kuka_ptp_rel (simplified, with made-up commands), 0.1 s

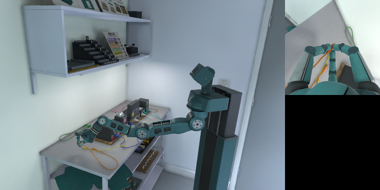R joints 24 68 42 19 -72 73, 763 -319 938, 48 -60 -64, -48 -79 38, 8, tips 0 -13 152, 9 5 150, -12 7 153. Torso joints 510. Base. Camera 843 978 1671, -36 -88 -30, -93 36 4

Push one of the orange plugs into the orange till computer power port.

PTP_REL {A1 0.00, A2 0.00, A3 -0.06, A4 0.00, A5 0.05, A6 -0.02}
GRIP(0.0)
SET_torso({t1 10.2})
